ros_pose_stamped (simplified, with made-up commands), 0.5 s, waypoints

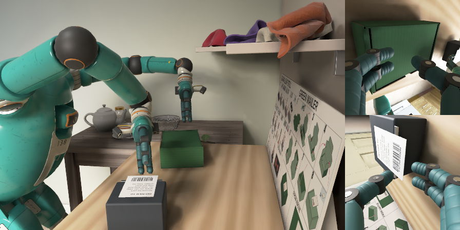R 484 -335 908, 15 -79 -59, -12 58 -81, 25, tips 0 -22 145, 12 21 146, -12 21 146. L 594 65 945, 3 -64 -77, 4 -77 64, 24, tips 0 21 146, 12 -20 147, -12 -20 147. Base. Camera 595 -1070 1192, -5 98 -21, 100 4 -4
right_pose: {position: {x: 0.4842, y: -0.3346, z: 0.9077}, orientation: {x: -0.087, y: 0.887, z: -0.452, w: 0.039}}
right_gripper: {position: 0.0252}
right_thumb: {thumb_x: 0.0000, thumb_y: -0.0216, thumb_z: 0.1453}
right_index: {index_x: 0.0115, index_y: 0.0205, index_z: 0.1464}
right_middle: {middle_x: -0.0115, middle_y: 0.0208, middle_z: 0.1463}
left_pose: {position: {x: 0.5941, y: 0.0648, z: 0.9445}, orientation: {x: 0.940, y: 0.023, z: 0.008, w: 0.341}}
left_gripper: {position: 0.0238}
left_thumb: {thumb_x: 0.0000, thumb_y: 0.0211, thumb_z: 0.1456}
left_index: {index_x: 0.0115, index_y: -0.0198, index_z: 0.1468}
left_middle: {middle_x: -0.0115, middle_y: -0.0198, middle_z: 0.1469}
base: {forward: 0.0000, left: 0.0000, turn_left: 0.000}

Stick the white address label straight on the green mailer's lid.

right_pose: {position: {x: 0.4824, y: -0.3384, z: 0.9057}, orientation: {x: -0.002, y: 0.887, z: -0.463, w: 0.004}}
right_gripper: {position: 0.0257}
right_thumb: {thumb_x: 0.0000, thumb_y: -0.0218, thumb_z: 0.1455}
right_index: {index_x: 0.0115, index_y: 0.0208, index_z: 0.1465}
right_middle: {middle_x: -0.0115, middle_y: 0.0210, middle_z: 0.1463}
left_pose: {position: {x: 0.5943, y: 0.0649, z: 0.9445}, orientation: {x: 0.940, y: 0.023, z: 0.008, w: 0.342}}
left_gripper: {position: 0.0234}
left_thumb: {thumb_x: 0.0000, thumb_y: 0.0212, thumb_z: 0.1456}
left_index: {index_x: 0.0115, index_y: -0.0198, index_z: 0.1467}
left_middle: {middle_x: -0.0115, middle_y: -0.0199, middle_z: 0.1468}
base: {forward: 0.0000, left: -0.0001, turn_left: 0.000}
